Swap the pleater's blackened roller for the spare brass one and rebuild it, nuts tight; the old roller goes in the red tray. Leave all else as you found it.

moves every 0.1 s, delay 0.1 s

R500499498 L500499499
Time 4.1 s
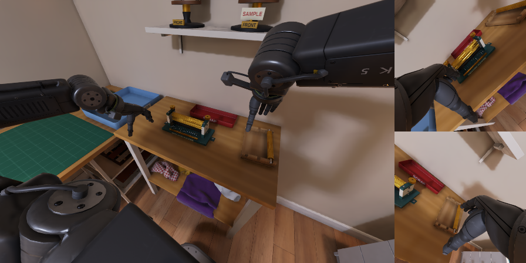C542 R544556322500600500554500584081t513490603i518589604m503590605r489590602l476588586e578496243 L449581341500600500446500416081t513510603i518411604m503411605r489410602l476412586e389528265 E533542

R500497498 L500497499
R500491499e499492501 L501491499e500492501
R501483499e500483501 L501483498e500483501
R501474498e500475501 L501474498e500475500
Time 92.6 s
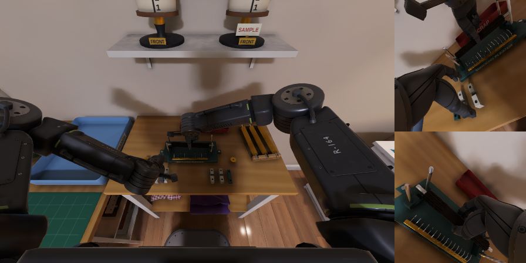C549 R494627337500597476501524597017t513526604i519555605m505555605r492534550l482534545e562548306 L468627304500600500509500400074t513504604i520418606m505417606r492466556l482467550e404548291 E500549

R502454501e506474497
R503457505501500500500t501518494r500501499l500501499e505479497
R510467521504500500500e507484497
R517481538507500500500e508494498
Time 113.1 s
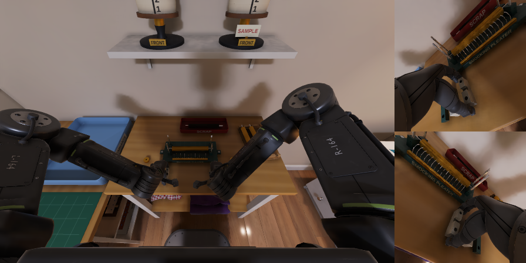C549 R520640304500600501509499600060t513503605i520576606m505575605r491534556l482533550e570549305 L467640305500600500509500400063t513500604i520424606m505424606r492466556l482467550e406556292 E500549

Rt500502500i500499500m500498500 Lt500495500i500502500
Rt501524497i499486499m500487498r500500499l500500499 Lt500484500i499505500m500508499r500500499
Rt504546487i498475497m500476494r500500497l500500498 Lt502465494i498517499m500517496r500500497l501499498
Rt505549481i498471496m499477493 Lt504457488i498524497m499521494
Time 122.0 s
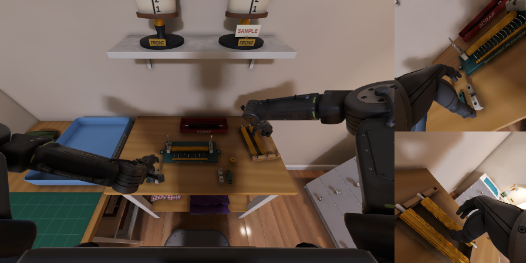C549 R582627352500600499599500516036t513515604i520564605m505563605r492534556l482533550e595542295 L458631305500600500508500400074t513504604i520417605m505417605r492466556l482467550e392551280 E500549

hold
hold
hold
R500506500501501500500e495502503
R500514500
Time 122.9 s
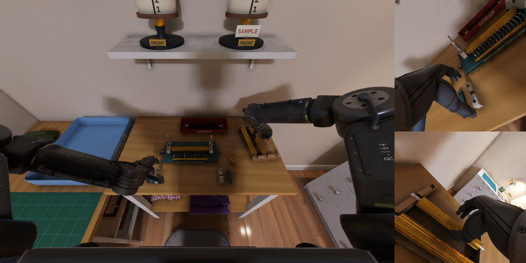C549 R584634353500600500599500510036t513515604i520564605m505563605r492534556l482533550e593547297 L457632304500600500508500400074t513504604i520417605m505417605r492466556l482467550e392552280 E500549

R500511499
hold
hold
hold
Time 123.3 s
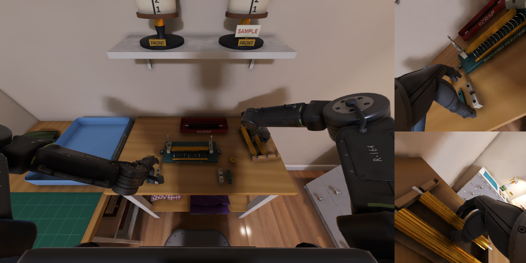C549 R584639353500600500600500510036t513515604i520564605m505563605r492534556l482533550e592550298 L457632304500600500508500400074t513504604i520417605m505417605r492466556l482467550e392552280 E500549

Rt500502500i500498500m500497500
Rt500504500i500496500m500495500
Ri500496500
Rt500503500i500496500m500495500
Rt500503500i500496500m500495500
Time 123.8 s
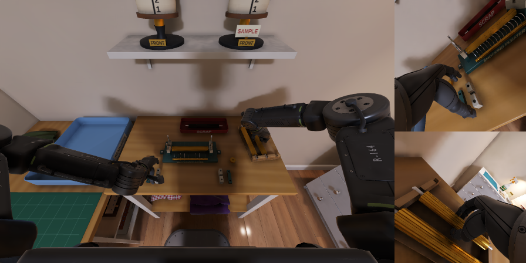C549 R584639353500600500600500510028t513519604i520560605m505559605r492534556l482533550e592550298 L457632304500600500508500400074t513504604i520417605m505417605r492466556l482467550e392552280 E500549

Ri500496500m500495500
Rt500503500i500496500m500495500
Rt500503501i500496501m501500500
Rt500498500i500496500
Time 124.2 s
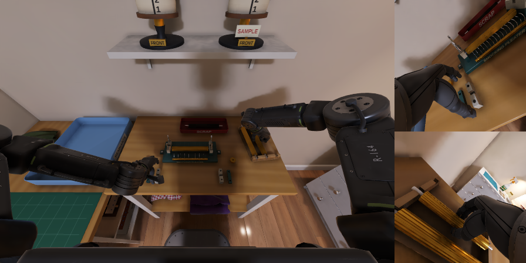C549 R584639353500600500600500510021t513521604i520555605m505554606r492534556l482533550e591550298 L457632304500600500508500400074t513504604i520417605m505417605r492466556l482467550e392552280 E500549

Ri500495500
Rt500505499i499497499m500496499
Rt501514497i499493498m499492497r500500498l500500498
Rt502521494i498490496m499489496
Rt502521493i498489496r500500497l501500498
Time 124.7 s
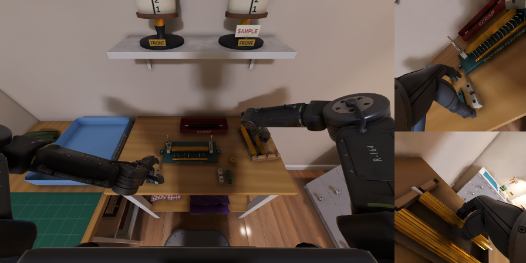C549 R584639353500600500600500510019t513522604i520553606m506554605r492534555l482533550e591550298 L457632304500600500508500400074t513504604i520417605m505417605r492466556l482467550e392552280 E500549

R500497499m499489495l501500498
R500489498r500500498
R499478498r500500498l500500498
R493465498501497500500r500500498l500500498e504478497
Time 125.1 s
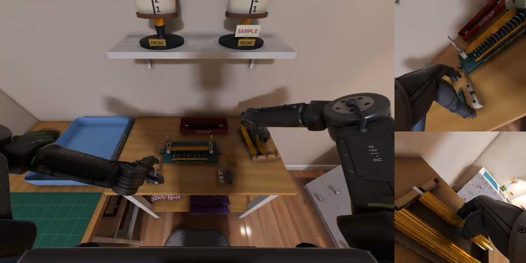C549 R584637352500600500600500510017t513523604i519553605m505553605r492534552l483533547e592548297 L457632304500600499508499400074t513504604i520417605m505417605r492466556l482467550e392552280 E500549

R485456496500494500500e503472496 L500499498
R471458494500488500500r500500498l500500498e495468499
R459466491500482500500e487468502
R450474490500478500500e481473505
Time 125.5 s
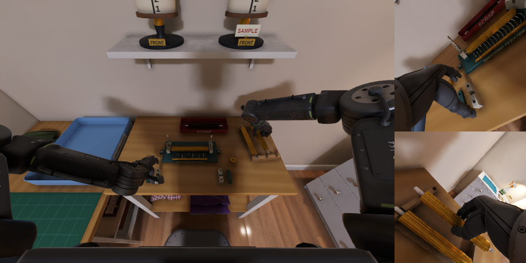C549 R579626352500600500599500516017t513523604i519553605m505553605r492534550l482533545e593540296 L457631304500600500508499400074t513504604i520417605m505417605r492466556l482467550e392552280 E500549

R447477489500477500500t501520493m500490496r500501498l500501499e481479505
R446479489500476500500e482482504
R446479489500476500500
R446479489500476500500e480485504
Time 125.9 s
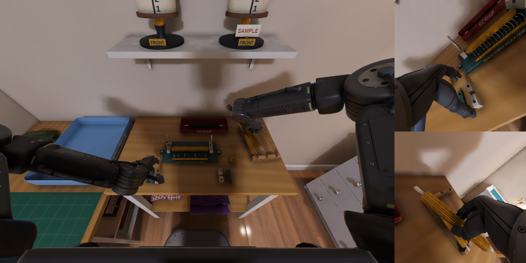C549 R562618349500600501591499542017t513523604i519553605m505553605r492534548l482534544e588532297 L458631304500600499508499400074t513504604i520417605m505417605r492466556l482467550e392552280 E500549

R447479489500477500500t501520493r499501499l500501499e473479504
R448481489500477500500e471478503
R449483489500477500500e473482502
R450486489499476501500e476488502
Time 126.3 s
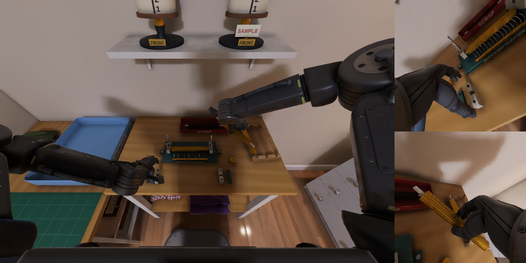C549 R543612345501600501575499566017t512523604i519553605m505553605r491535547l482535543e579525298 L458632304500600499508499400074t513504604i520417605m505417605r492466556l482467550e392552280 E500549

R451487490499476501500
R452490490500476500500
R453492490500476500500
R454494490500476500500
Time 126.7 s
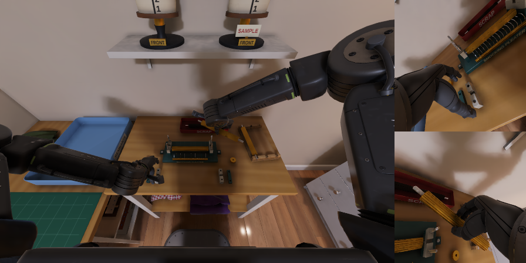C549 R526608342500600500553500585017t512523604i519553605m505553605r491535547l482535543e571521299 L458632304500600499508499400074t513504604i520417605m505417605r492466556l482467550e392552280 E500549

R454496491500477501500
R455497491500477501500e485510506
R456498491500477501500e489515507
R457501491500477501500e488519508
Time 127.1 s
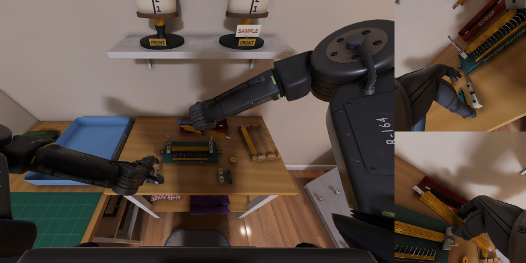C549 R509607339501600500528500596017t512523604i519553605m505553605r491535547l482535543e565522301 L458632304500600500508499400074t513504604i520417605m505417605r492466556l482467550e392552280 E500549

R461505491500479501500e488521508
R473511494500485501500
R486515496
R496512498
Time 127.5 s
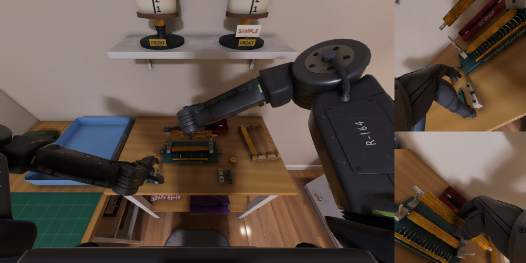C549 R495610337500600500503500600017t512523604i519553605m505553605r491535547l482535543e561529303 L458632304500600500508499400074t513504604i520417605m505417605r492466556l482467550e392552280 E500549

hold
Rt500520493r500501500
hold
hold
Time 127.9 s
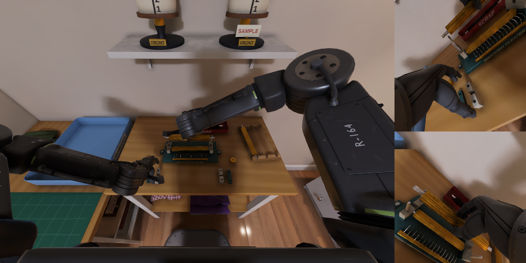C549 R494613337500600500501500600017t512523604i519553605m505553606r491536547l482535543e560532304 L458632304500600499508499400074t513504604i520417605m505417605r492466556l482467550e392552280 E500549

hold
R502507499501499500500e502511502
R502516499e503525505
R502526499500499499500e500531506
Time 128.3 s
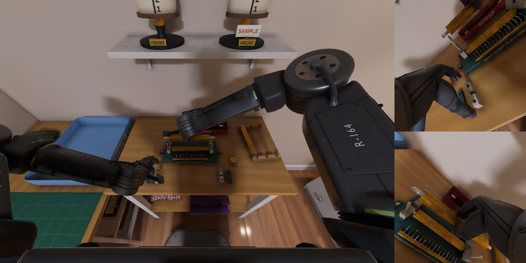C549 R494614337500600500500500600017t511523604i519553605m505553606r491536547l482535543e560532304 L458632304500600500508499400074t513504604i520417605m505417605r492466556l482467550e392552280 E500549

R503530499e496529505
R502528499e497523503
R502521498e498522502
R501515498e502519501
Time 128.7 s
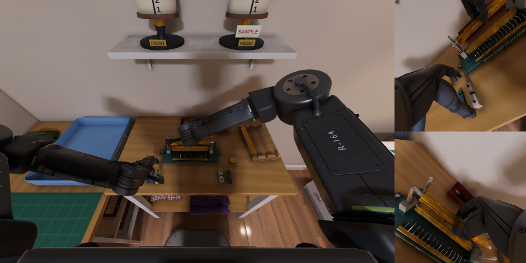C549 R495624337501600500500500600017t511523604i519553605m505553606r491536547l482535543e560542306 L458632304500600499508499400074t513504604i520417605m505417605r492466556l482467550e392552280 E500549

R501511499e502518501 Le502498502
R501506499
Rt503519494i500491497m500490495
Rt503519494m500490495
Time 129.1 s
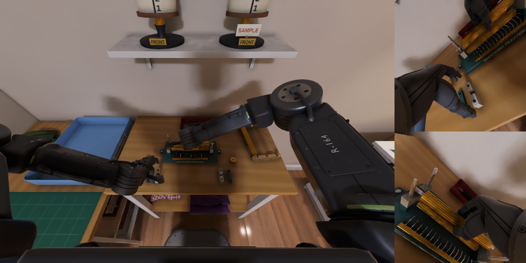C549 R495629337501600500500500600013t510525603i519551605m505551605r491536547l482535543e561548306 L458631304500600500508500400074t513504604i520417605m505417605r492466556l482467550e393552280 E500549

Rt503516495i499491498m500490496
hold
hold
hold
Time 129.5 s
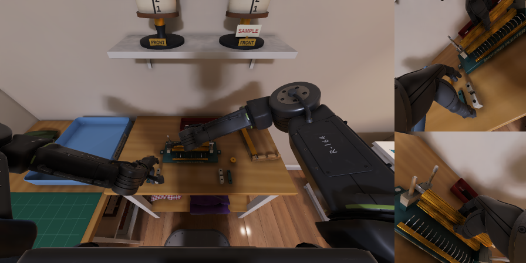C549 R495630337501600500500500600008t511529603i520550605m506550605r491536547l482535543e561548306 L458632304500600499508499400074t513504604i520417605m505417605r492466556l482467550e393552280 E500549

R501498499t502512496i499493497m499493496
R501497499t501504499i500498499m500498499
R501495499t500499500i500501500m500501500
R501492499t500499500i500501500m500501500 L501499499
R501485499t500499500i500502500m500501500
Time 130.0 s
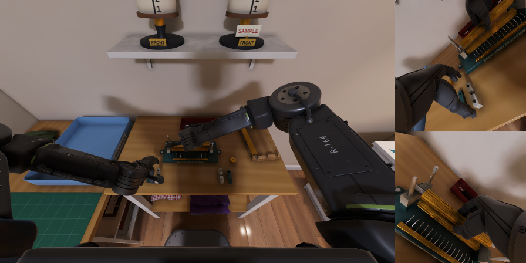C549 R495629337501600500500500600013t511526604i520552606m506551605r491536547l482535543e561548306 L458632304500600499508499400074t513504604i520417605m505417605r492466556l482467550e393552280 E500549

R501477498t500499499i500502500m500501499
R504466496t500498500i499506500m500505499r500499501l500499501
R509460491500501500500t501492499i499512499m499511498e513473496
R520462482t501484501i500515500m499516500r500498505l500498504e518465493
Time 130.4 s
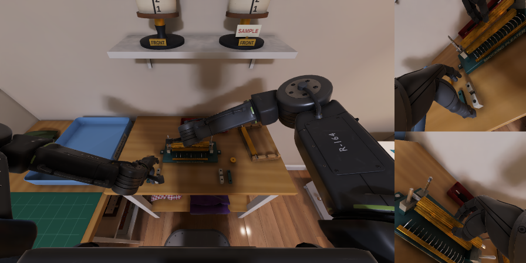C549 R495621336501600501500499600022t511522604i520557606m506556605r492535547l482535543e563544306 L458632304500600500508500400074t513504604i520417605m505417605r492466556l482467550e393552280 E500549

R530469472500502500500t501481501i500516500m499517501r500499504e523462490
R539481464500503500500t501481501i500516500m500517501e525462487
R544492459i500513500m500513500r500500502l501499502e526469486
R546505458499503499500l501499502e527484489
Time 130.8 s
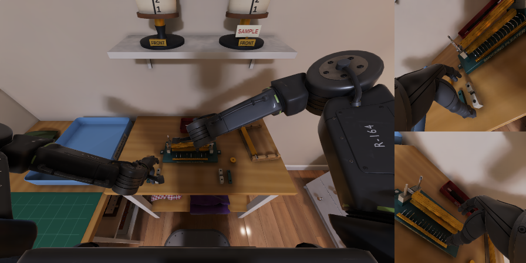C549 R505611327500600501502499600066t512500605i520578606m505578606r492534551l481533547e570532303 L458632304500600499508499400074t513504604i520417605m505417605r492466556l482467550e393551280 E500549

R545515459499503500500r500500502e527500492
R541527463499504500500r500500502l500500501e524515497
R537536466499503500500e519525500
R533540469499503500500r500500502l500501501e515532501
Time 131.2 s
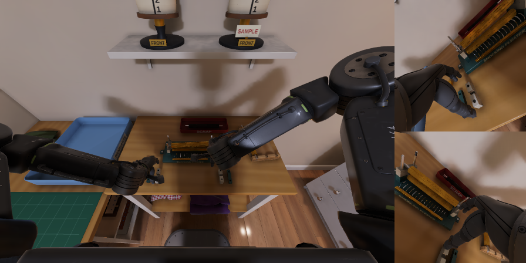C549 R520617314500600501506499600075t513496605i520583606m505583605r492534554l482532549e579530300 L458632305500600500508499400074t513504604i520417605m505417605r492466556l482467550e393552281 E500549

R529538471499503500500e513532501
R523530477e510526500 L500499499501499501500
R517521483
R509512490500501500500
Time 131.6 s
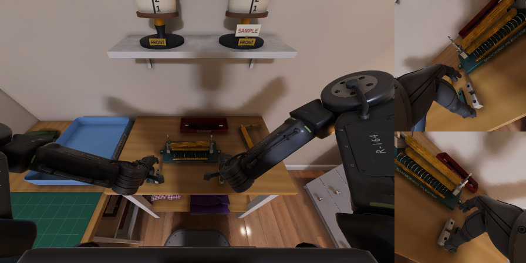C549 R529629305500600501508500600075t513496605i520583606m505583605r492534555l482533550e584540300 L457631305500600500508500400074t513504604i520417605m505417605r492466556l482467550e393551281 E500549

hold
hold
R501500499
hold
hold
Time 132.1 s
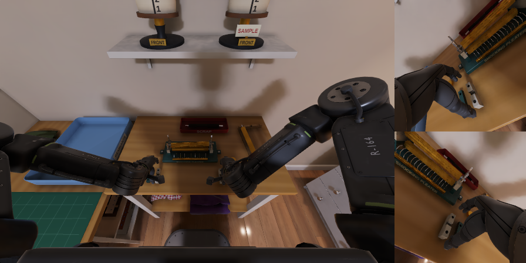C549 R531631304500600500509500600075t513496605i520583606m505583605r492534555l482533550e586543300 L458631305500600500509500400074t513504604i520417605m505417605r492466556l482467550e393552281 E500549

R500505500 L501503499
R500510500 L501508499500501499500
R500516500 L500514499e500513498
R500518500500501500500 L500518499e497518496
